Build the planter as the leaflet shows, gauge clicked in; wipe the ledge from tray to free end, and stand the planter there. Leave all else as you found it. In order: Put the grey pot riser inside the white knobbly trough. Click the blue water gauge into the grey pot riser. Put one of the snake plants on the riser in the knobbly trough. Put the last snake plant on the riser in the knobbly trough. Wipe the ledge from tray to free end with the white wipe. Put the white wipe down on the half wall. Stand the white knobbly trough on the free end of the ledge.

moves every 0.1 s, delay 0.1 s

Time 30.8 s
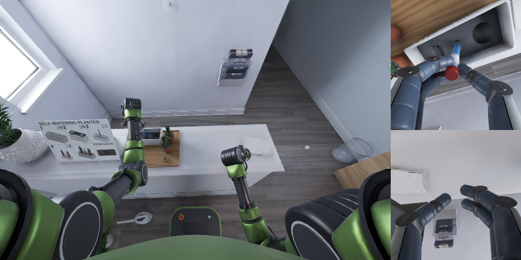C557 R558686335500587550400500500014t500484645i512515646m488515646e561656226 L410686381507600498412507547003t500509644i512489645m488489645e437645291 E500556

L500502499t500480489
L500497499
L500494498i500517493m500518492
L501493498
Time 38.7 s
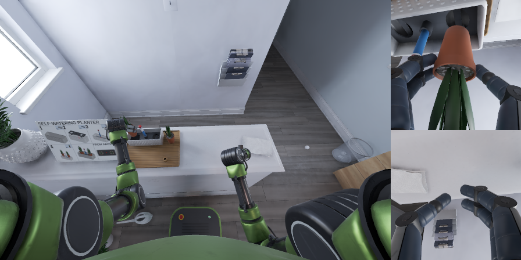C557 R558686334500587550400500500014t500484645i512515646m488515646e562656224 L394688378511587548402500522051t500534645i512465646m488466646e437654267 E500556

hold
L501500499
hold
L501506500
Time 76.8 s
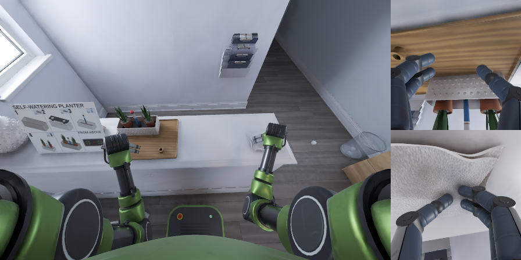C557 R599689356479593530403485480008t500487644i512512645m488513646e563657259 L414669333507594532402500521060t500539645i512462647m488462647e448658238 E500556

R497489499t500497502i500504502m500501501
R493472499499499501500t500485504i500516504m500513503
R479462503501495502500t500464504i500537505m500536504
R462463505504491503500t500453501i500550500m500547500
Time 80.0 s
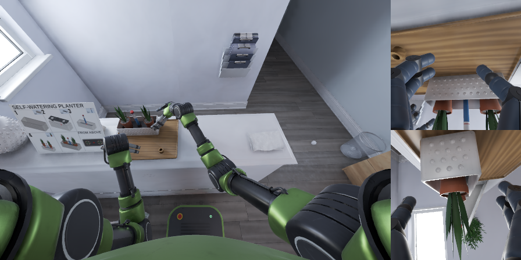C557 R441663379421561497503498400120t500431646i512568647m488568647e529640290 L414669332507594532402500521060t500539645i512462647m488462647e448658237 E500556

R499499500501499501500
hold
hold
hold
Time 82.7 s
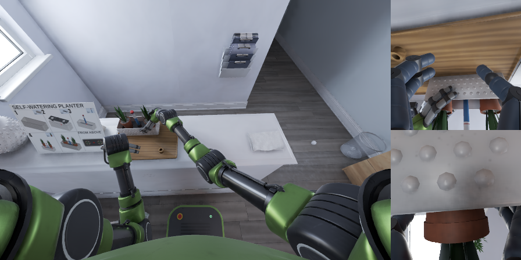C557 R422676379421561497504500400098t500442646i512557647m488557647e519633294 L414669332507594532402500521060t500539645i512462647m488462647e448658237 E500556

Rt500504500i500498500m500497500
Rt500514501i500490501m500490501
Rt500525500i500482501m500482501
R502496499500500503500t500528499i500479501m500479501
R502492499500500508500t500529498i500477500m500477500
R502483499500500511500m500476500
R503470499500500511500
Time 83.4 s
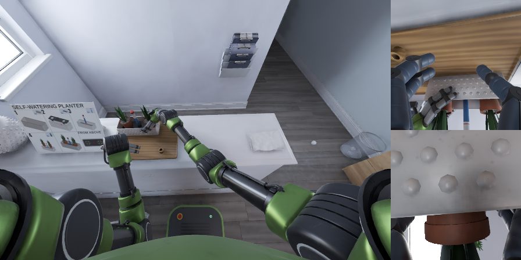C557 R423676379419558497504499400094t500445645i512556647m488556647e520634293 L414670332507594532402500521060t500539645i512462647m488462647e448658237 E500556

R514463501500500509500
R534469504
R548476505
R549485505
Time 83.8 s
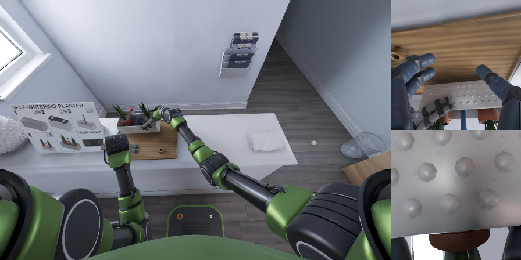C557 R429666380414552497504500400094t500445645i512556647m488556647e527638291 L415669332507594532402500521060t500539645i512462647m488462647e449658237 E500556

R535490503
R519494501
hold
hold
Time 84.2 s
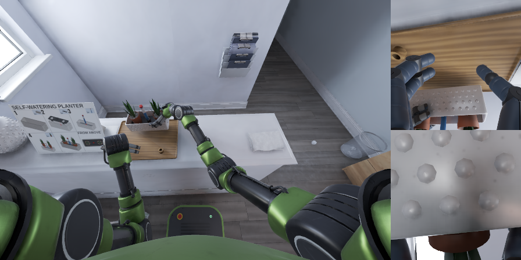C557 R440665381414551496504499400094t500445645i512556647m488556647e530641290 L414669332507594532402500521060t500539645i512462647m488462647e448658237 E500556

R501495499
hold
B500499500
B500494500
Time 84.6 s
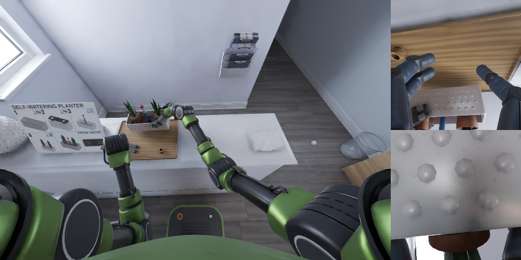C557 R440665381414551496504500400094t500445645i512556647m488556647e531641290 L414670332507594532402500521060t500539645i512462647m488462647e448658237 E500556

B501487500
B501480500
B501474500
B501468500
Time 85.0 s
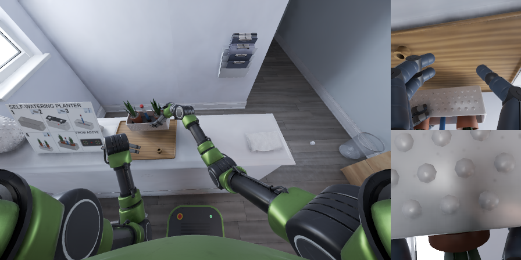C557 R441665382414552496504500400094t500445645i512556647m488556647e532641290 L415670332508594532402500521060t500539645i512462647m488462647e450658237 E500556

B501462500
B502457500
R501495498500500503500 B502452500
B502447499
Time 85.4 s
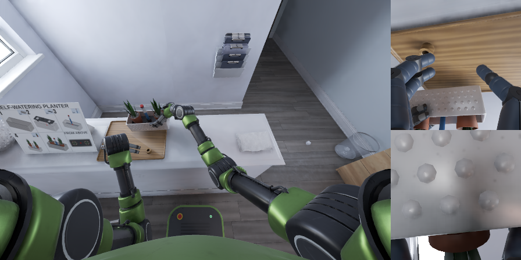C557 R441665382414551496504500400094t500445645i512556647m488556647e531641290 L415669332507594532402500521060t500539645i512462647m488462647e449658237 E500556

B502443499
R504496498 B503439500
B503436500
B503433500
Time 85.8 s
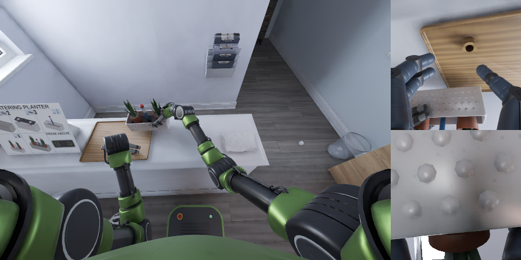C557 R440664382414550496504499400094t500445645i512556647m488556647e531641290 L415670332507594532402500521060t500539645i512462647m488462647e449658237 E500556

B503431500
B503429500
B502429499
B502428499
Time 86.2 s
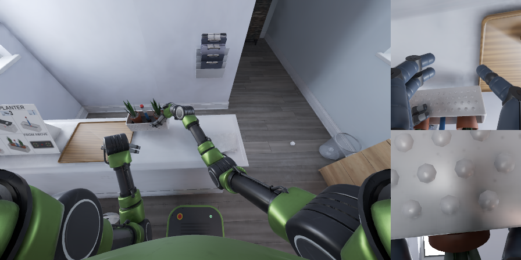C557 R440665381414550496504499400094t500445645i512556647m488556647e535641290 L415670332507594532402500521060t500539645i512462647m488462647e452658237 E500556

B503429500
B503430500
B503432500
B503433500
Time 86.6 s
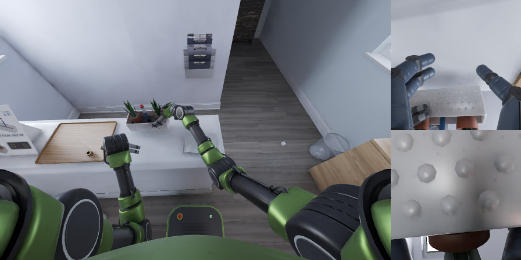C557 R440665382414550496504499400094t500445645i512556647m488556647e534641290 L414670332507594532402500521060t500539645i512462647m488462647e452658237 E500556

B503436500
B502440500
B502444499
B502448499
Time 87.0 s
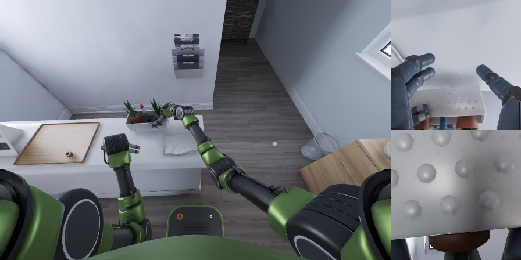C557 R440665381414550496504499400094t500445645i512556647m488556647e533641290 L414669332507594532402500521060t500539645i512462647m488462647e451658237 E500556

B502453500
B502458500
B502464500
B501470500
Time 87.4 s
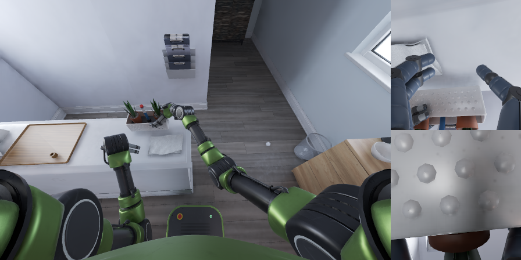C557 R440665381414550496504499400094t500445645i512556647m488556647e530641290 L414669332507594532402500521060t500539645i512462647m488462647e447658237 E500556

B501476500
B501482500
B500489500
B500495500
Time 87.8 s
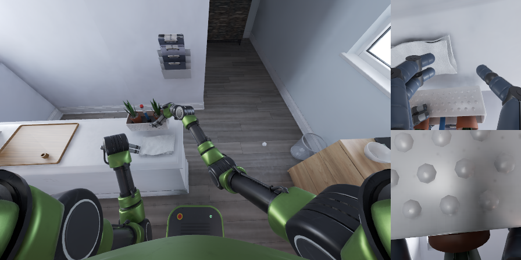C557 R439664381414550496504499400094t500445645i512556647m488556647e530641290 L414669332507594532402500521060t500539645i512462647m488462647e448658237 E500556

hold
hold
hold
hold
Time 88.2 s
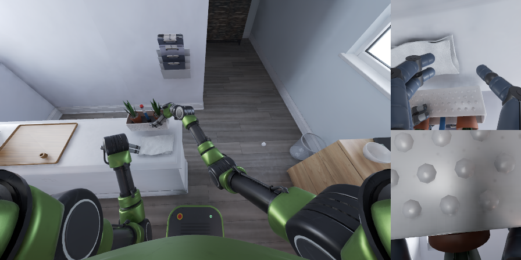C557 R440665381414550496504499400094t500445645i512556647m488556647e531641290 L414670332507594532402500521060t500539645i512462647m488462647e448658237 E500556

hold
R507507498498500504500
R510519498497500505500
R509526498497500505500
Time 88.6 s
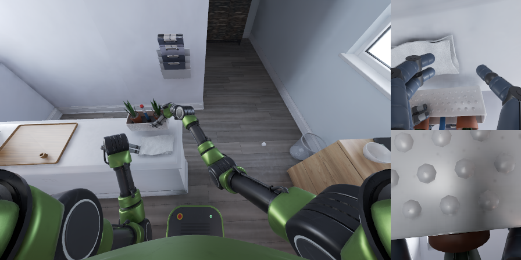C557 R440666382413549496504498400094t500445645i512556647m488556647e531641290 L414669332507594532402500521060t500539645i512462647m488462647e448658237 E500556

R506524499498500504500
R503517499
R503512499
hold
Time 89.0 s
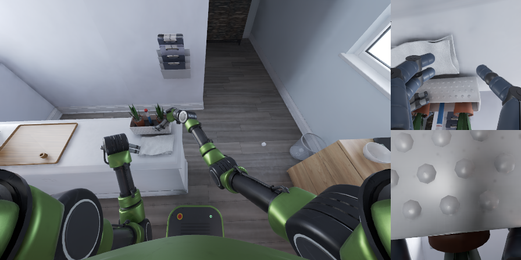C557 R442676381412547494504496400094t500445645i512556647m488556647e532641290 L414670332507594532402500521060t500539645i512462647m488462647e448658237 E500556

hold
R502499498
hold
hold
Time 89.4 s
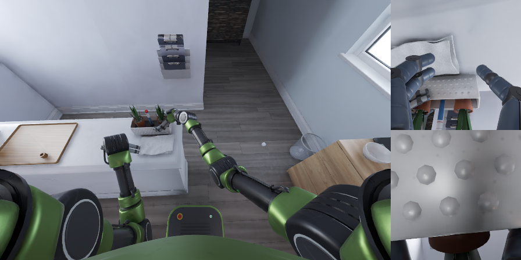C557 R442677382412547495504496400094t500445645i512556647m488556647e532641291 L414670332507594532402500521060t500539645i512462647m488462647e448658237 E500556

R501500498500500500500t500515501i500489501m500488501
Rt500501500i500500501m500500501
R501499498t500498500i500501500m500501500
R504498498t500497500i500502500m500502500
R514493499t500497500i500503500m500503500
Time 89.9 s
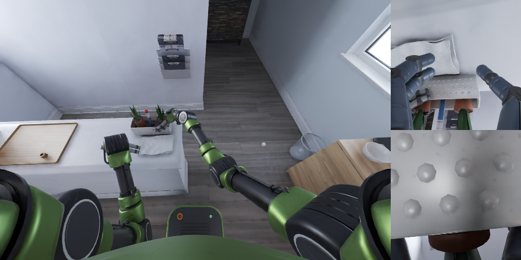C557 R442677382412548495504496400098t500443645i512557647m488558647e531640291 L414670333507594532402500521060t500539645i512462647m488462647e448658237 E500556

R527486500t500491500i500508500m500508500
R539478501t500489500i500511500m500510500
R546473501i500508500m500507500
R545465501i500503500
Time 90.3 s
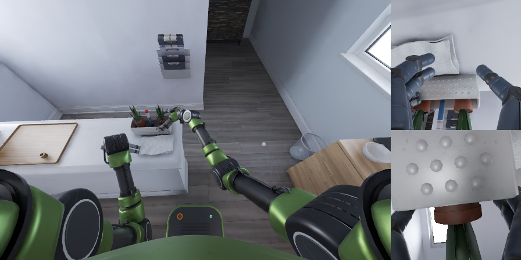C557 R451671383412547495504496400117t500433645i512567647m488567647e537644288 L414670333507594532402500521060t500539645i512462647m488462647e448658237 E500556

R542460501
R536456501
R532457501
R525463501
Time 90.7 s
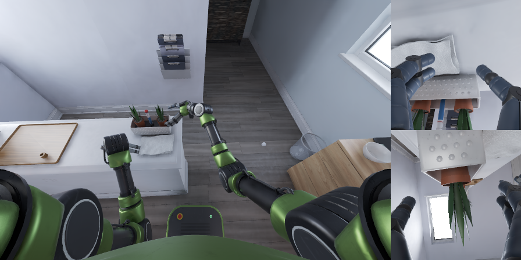C557 R464660383412547495504496400121t500430645i512568647m488568647e541645287 L414669333507594532402500521060t500539645i512462647m488462647e448658238 E500556

R519472500
R511483500
hold
hold
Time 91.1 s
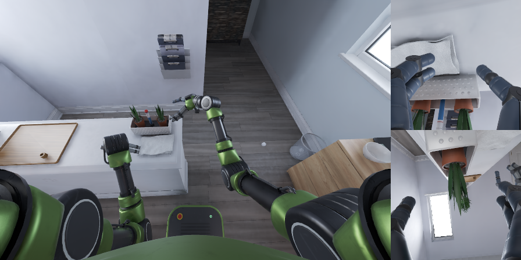C557 R471649384412547495504496400121t500430645i512568647m488568647e544645289 L414669333507594532402500521060t500539645i512462647m488462647e448658237 E500556

hold
hold
hold
hold
